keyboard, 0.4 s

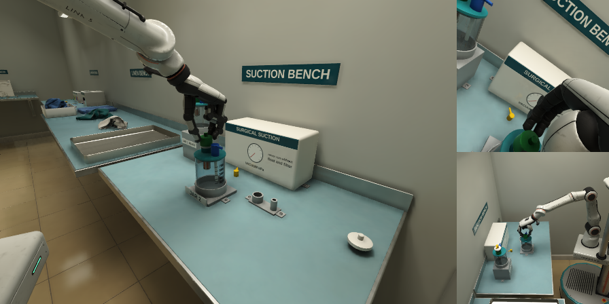R -73 187 659, 4 100 3, 77 -5 63, 33, tips 21 38 176, 33 91 178, 9 93 178, -15 61 79, -31 59 72. Base. Camera 393, 0 35 94, 100 -1 0

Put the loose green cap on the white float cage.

> f6 x15
